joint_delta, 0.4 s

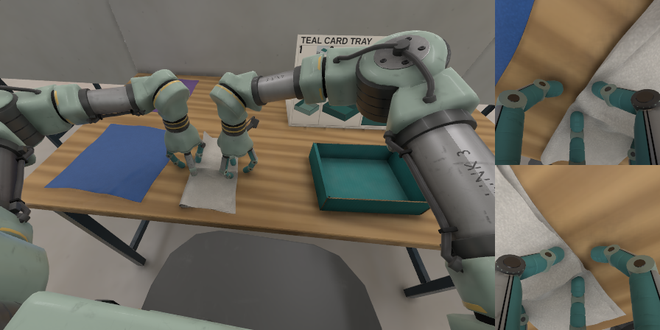R joints 105 -6 -114 79 -92 81 22, 478 103 816, 0 0 -100, -84 -54 0, 39, tips 0 -26 146, 23 13 147, -25 15 146. L joints 91 49 -94 109 -123 105 0, 470 244 815, 0 -1 -100, 89 -46 0, 40, tips 0 28 146, 24 -14 147, -25 -15 146. Torso joints 239. Base. Head 9 49. Camera 102 13 1272, 65 10 -75, 15 -99 0

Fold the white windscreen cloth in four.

R496493498492501502498488t500506501i494496500m505497501 L498494499500498500505488t500493500i494504500m504503501 B500500500 E501500
